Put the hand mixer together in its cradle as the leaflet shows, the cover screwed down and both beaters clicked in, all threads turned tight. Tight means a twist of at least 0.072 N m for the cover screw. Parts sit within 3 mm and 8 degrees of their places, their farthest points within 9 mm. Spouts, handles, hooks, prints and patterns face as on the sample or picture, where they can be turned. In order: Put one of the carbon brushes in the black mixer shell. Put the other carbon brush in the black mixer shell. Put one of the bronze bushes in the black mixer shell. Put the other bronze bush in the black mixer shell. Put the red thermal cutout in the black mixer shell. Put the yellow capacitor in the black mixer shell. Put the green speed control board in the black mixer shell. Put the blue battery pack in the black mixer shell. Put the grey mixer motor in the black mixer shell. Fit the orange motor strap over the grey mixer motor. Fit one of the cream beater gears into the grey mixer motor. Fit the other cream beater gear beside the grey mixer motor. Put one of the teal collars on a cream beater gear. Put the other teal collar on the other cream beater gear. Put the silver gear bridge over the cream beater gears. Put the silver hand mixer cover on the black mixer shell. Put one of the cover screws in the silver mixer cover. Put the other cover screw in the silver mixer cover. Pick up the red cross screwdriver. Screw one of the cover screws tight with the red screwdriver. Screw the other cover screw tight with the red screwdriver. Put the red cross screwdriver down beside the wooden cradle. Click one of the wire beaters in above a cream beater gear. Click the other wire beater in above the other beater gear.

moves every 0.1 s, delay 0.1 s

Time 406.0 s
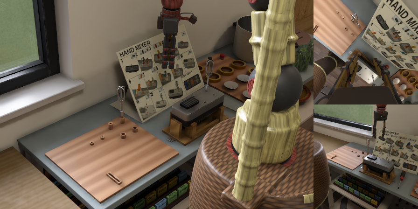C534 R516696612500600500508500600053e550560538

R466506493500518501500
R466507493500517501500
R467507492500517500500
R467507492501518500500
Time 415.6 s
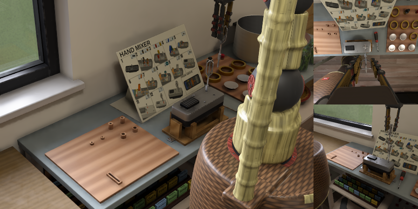C534 R566668616500600500570500571034e574546526

R500518498
R500518498
R500518498
R500518498
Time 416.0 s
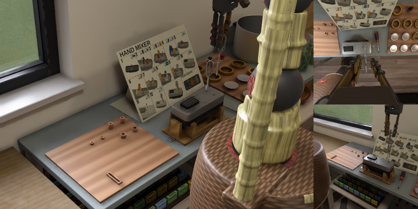C534 R566677616500600500570500571034e574549530

R500518499
R500518498
R500518498
R500518498
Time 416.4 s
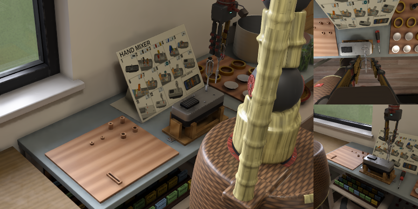C534 R566685616500600500570500571034e574552534

R500516498
R500512498
R500506498
hold
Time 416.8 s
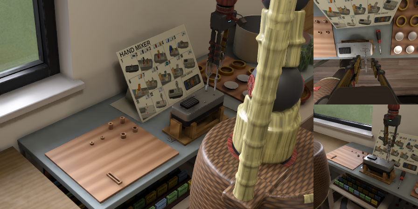C534 R566692616500600500570500571034e574555536

hold
hold
hold
hold
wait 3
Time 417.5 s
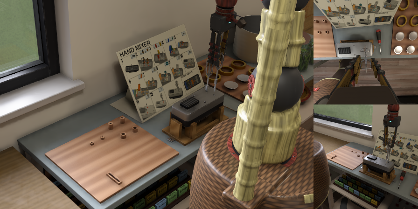C534 R566692616500600500570500571034e574555536

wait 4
R500499498
R500502498
R499504497499499499500
R499504497
R499503498500499500500
